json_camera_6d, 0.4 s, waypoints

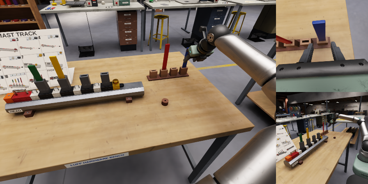R 288 -177 747, -12 20 97, 98 -13 15, 46. Base. Head -10 41. Camera 1329, 0 -76 -66
{"arm": {"position": [0.288, -0.177, 0.747], "rotation": [-0.154, -0.971, 0.183, 0.981, -0.127, 0.149], "gripper": 0.046}, "base": [0.000, 0.000, 0.000], "head": [-0.168, 0.714]}

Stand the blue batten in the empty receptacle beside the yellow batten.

{"arm": {"position": [0.280, -0.166, 0.805], "rotation": [-0.160, -0.970, 0.184, 0.980, -0.134, 0.144], "gripper": 0.046}, "base": [0.000, 0.000, 0.000], "head": [-0.168, 0.714]}
